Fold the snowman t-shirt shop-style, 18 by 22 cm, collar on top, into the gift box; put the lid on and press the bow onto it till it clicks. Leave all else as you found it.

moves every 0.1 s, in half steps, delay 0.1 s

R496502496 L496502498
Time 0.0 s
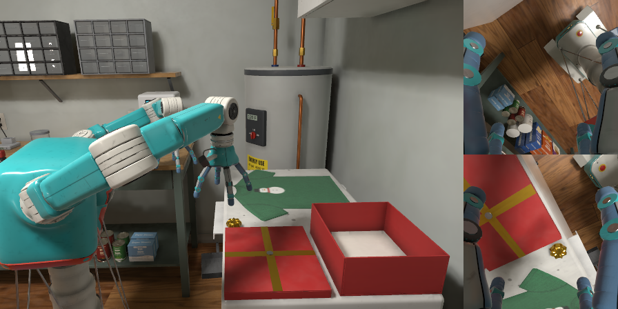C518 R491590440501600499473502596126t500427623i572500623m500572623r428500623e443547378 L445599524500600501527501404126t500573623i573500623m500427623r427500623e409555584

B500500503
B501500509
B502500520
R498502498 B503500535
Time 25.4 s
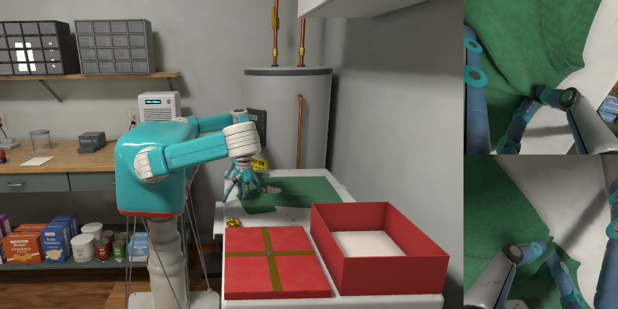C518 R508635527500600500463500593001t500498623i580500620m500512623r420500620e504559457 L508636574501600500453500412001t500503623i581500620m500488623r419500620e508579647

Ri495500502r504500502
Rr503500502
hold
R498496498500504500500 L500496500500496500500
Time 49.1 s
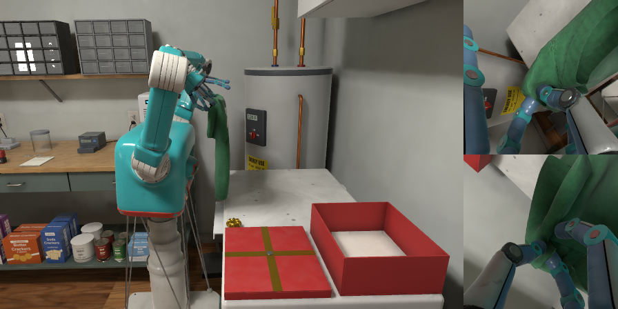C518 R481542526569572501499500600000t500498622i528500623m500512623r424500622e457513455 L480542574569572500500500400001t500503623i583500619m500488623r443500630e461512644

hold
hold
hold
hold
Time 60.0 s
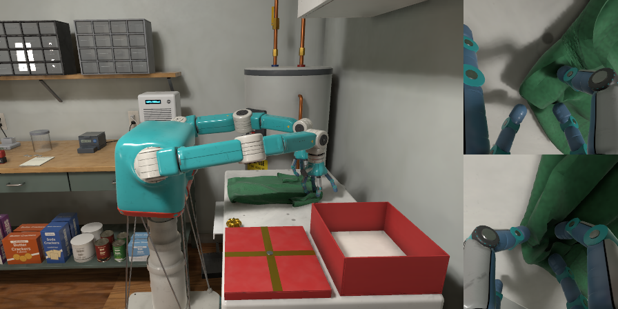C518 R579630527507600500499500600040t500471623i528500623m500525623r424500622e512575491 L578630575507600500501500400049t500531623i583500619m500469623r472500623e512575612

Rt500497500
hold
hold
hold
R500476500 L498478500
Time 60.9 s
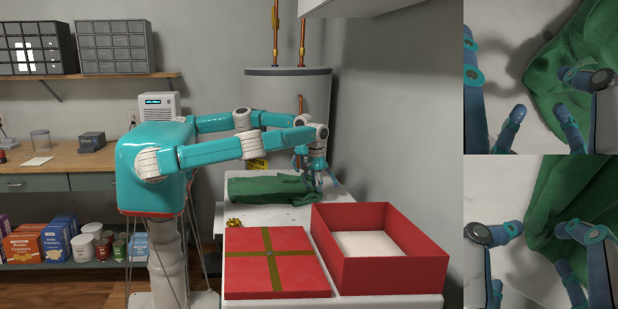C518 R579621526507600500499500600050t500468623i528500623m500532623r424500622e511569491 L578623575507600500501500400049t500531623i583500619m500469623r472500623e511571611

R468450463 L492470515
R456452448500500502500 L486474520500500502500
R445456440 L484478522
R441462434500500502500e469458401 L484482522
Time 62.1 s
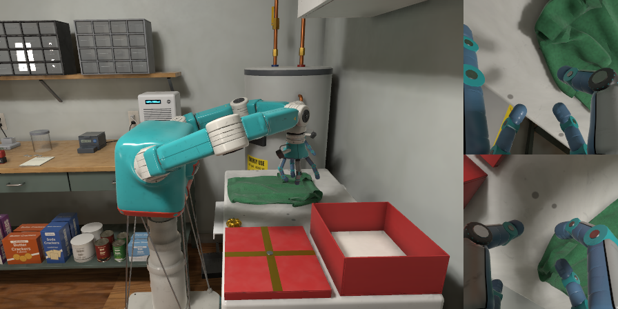C518 R547602489503600500499500600050t500468623i528500623m500532623r424500622e490551439 L571612588504600500501500400049t500531623i583500619m500469623r472500623e509563631

R447486439500500504500 L486488518498500502500
R447490439 L486490518
R447492439 L486492518500500502500
R450492443498500502500 L486494516500500504500
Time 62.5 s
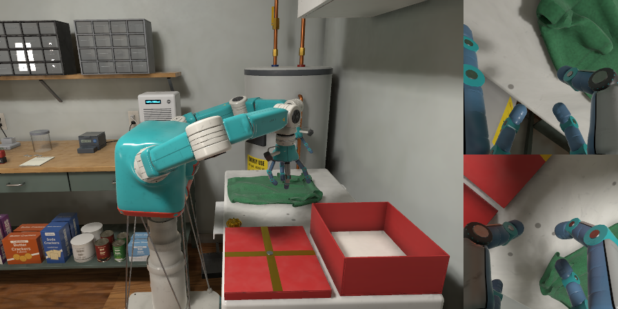C518 R536600476501600501499499600050t500468623i528500623m500532623r424500622e478552427 L568611592502600500501500400049t500531623i583500619m500469623r472500623e508561636

R454492449 L487494513
R463496460 L489496511
R473496471500500502500 L491496507
R486496485
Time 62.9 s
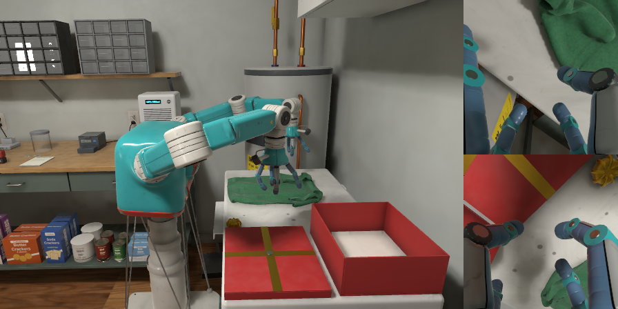C518 R527599466500600500499500600050t500468623i528500623m500532623r424500622e469553421 L565610595501600500501500400049t500531623i583500619m500469623r472500623e507561639

R495498494
hold
hold
R494500519 L498496498500502498500
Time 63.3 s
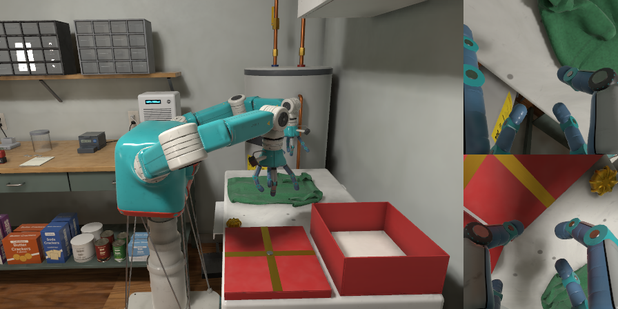C518 R526599464500600500499500600050t500468623i528500623m500532623r424500622e469553421 L565610595501600500501500400049t500531623i583500619m500469623r472500623e507561639

R490504537e509488511 L499496494500506496500
R484508556 L499498488499508494500
R481510568 L500498480499508492500
R480512573 L501498476499508490500
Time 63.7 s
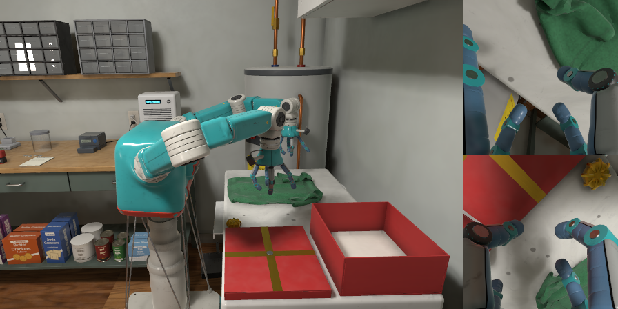C518 R524601473500600500499500600050t500468623i528500623m500532623r424500622e473551424 L565610593504600499497499400049t500531623i583500619m500469623r472500623e507560639

R482514572 L501498476499510490500
R482516572 L503498474499510490500
R482518572 L505498471499510490500e499492488
R483518570 L505500469499510490500
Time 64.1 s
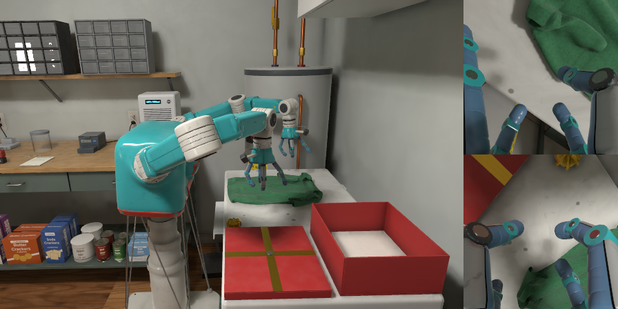C518 R520605489500600500499500600050t500468623i528500623m500532623r424500622e480550430 L567611587511599498490499401049t500531623i583500619m500469623r472500623e507560637

R483518570e537490540 L505500467499510490500
R483520570e537490544 L507500467499510490500
R485522570e539494548 L506500465499508490500
R487524570e540498550 L508502463499510488500
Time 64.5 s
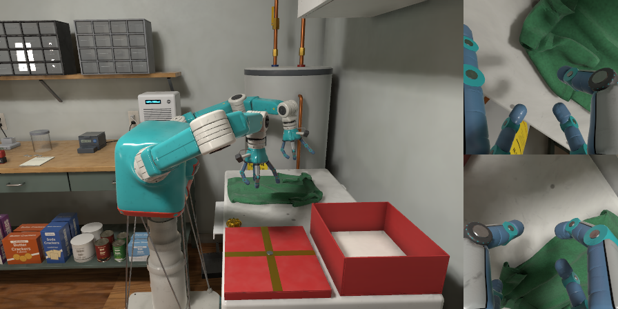C518 R517610504500600500499500600050t500468623i528500623m500532623r424500622e489548440 L568611580518598496482499402049t500531623i583500619m500469623r472500623e508559633

R487524570 L510504463497512488500
R485526568 L512508459497512488500
R487528568 L515514454497510486500
R489530568 L517520450495512487500
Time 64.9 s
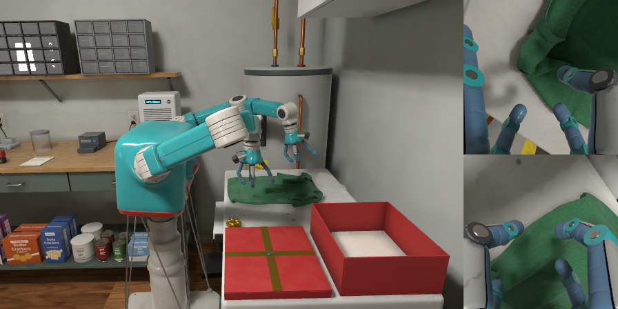C518 R514616519500600500499500600050t500468623i528500623m500532623r424500622e497549452 L571613571526596493474500403049t500531623i583500619m500469623r472500623e509561628

R489530568 L521522449495512488500
R489532568e527508565 L522524447497512488500
R489534564e523508566 L522526443497512486500
R490532559 L522528445497510486500
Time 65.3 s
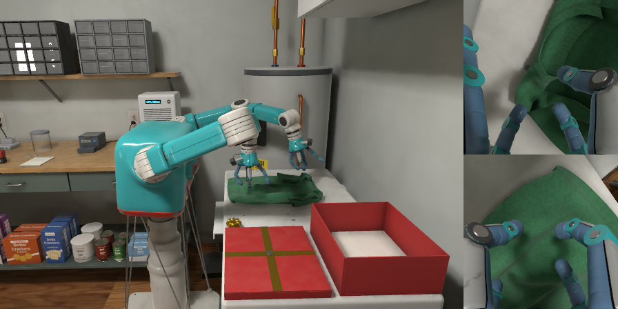C518 R512623534499600500499500600050t500468623i528500623m500532623r424500622e503551466 L576619559534593487465499406049t500531623i583500619m500469623r472500623e511567620

R492528553 L521524451497510488500
R494522541 L516520460497508492500
R495516529 L511512471497506494500
R496508515 L506504483
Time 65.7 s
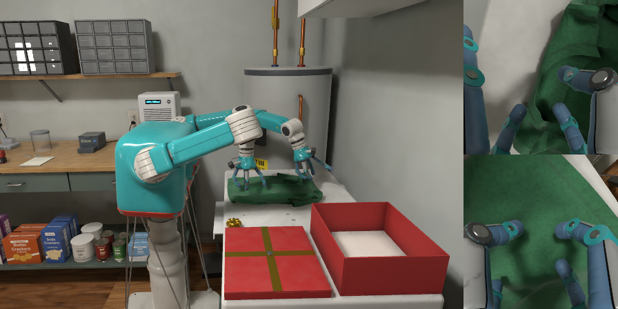C518 R511629544499600500499500600050t500468623i528500623m500532623r424500622e506554476 L581624550539590482459500409049t500531623i583500619m500469623r472500623e511572612

hold
R498496500
hold
hold
R500500500 L498502500
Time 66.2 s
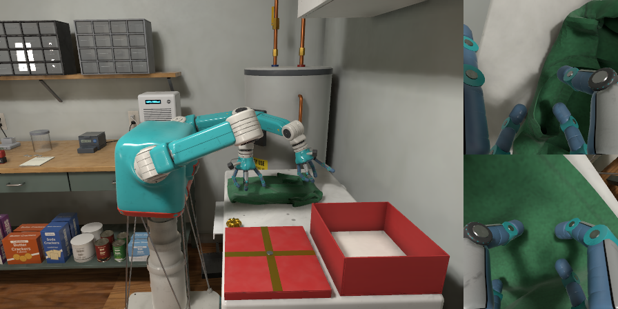C518 R511630546500600500499500600050t500468623i528500623m500532623r424500622e507554476 L582625548540590482458500409049t500531623i583500619m500469623r472500623e511572611

R500504500 L498506500
R498508500 L498512500
R498510500 L498514500
R498512500 L498516500
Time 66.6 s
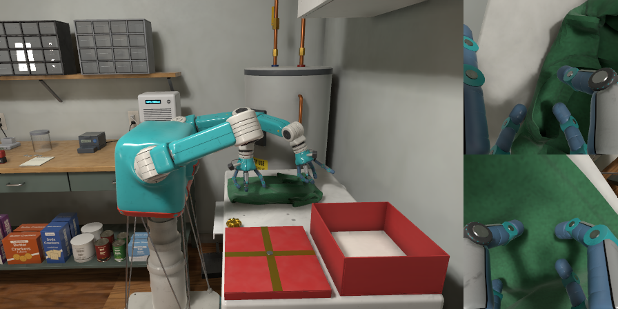C518 R511632546500600500499500600050t500468623i528500623m500532623r424500622e507556477 L582627548540590482458500409049t500531623i583500619m500469623r472500623e512573612

R498512500 L498514500
R498510500 L498514500
R498508500 L498512500
R498506500 L498510500
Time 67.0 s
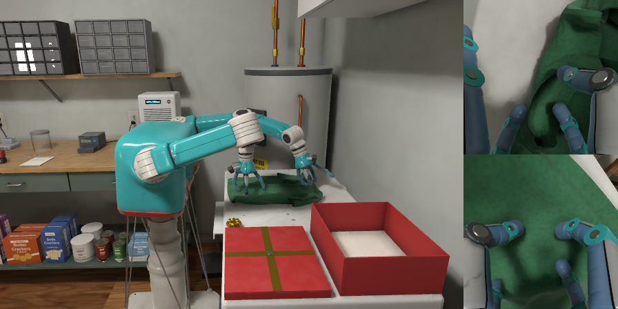C518 R511635546500600500499500600050t500468623i528500623m500532623r424500622e508557477 L582631548540590482458500409049t500531623i583500619m500469623r472500623e512575612

R498504500 L498506500
hold
hold
hold
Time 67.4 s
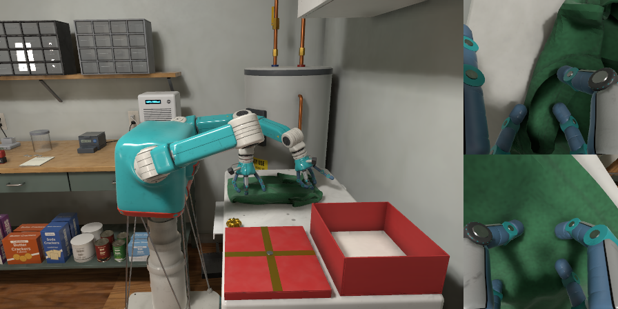C518 R511635546500600500499500600050t500468623i528500623m500532623r424500622e508558477 L581633548540590482458500409049t500531623i583500619m500469623r472500623e512576612

L500500500
L500502500
hold
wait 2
L502500500
